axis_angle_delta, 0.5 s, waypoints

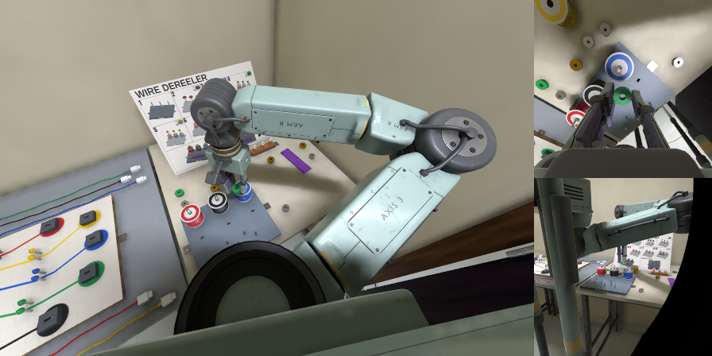R 525 24 911, 0 -1 -100, -48 -88 1, 27. Base. Head -10 54. Camera 228 -12 1338, 58 -10 -81, -17 -99 0

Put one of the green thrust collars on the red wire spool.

position: -2.4 13.0 -0.5; rotation: 0.98 0.19 -0.03 0.6; gripper: 2.2
base: 0.0 0.0 0.0
